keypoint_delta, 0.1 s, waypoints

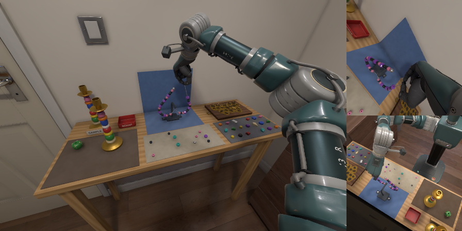R 51 195 542, 28 96 7, -52 9 85, 2, tips 18 34 107, 19 56 108, 6 45 65, -10 42 57, -22 41 52. Base. Head -18 33. Camera 402, 0 55 83, 100 0 0

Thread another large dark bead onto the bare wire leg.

R501502500495500504500500496t500502500i500497499m500500500r501499501l501500500 B499500500
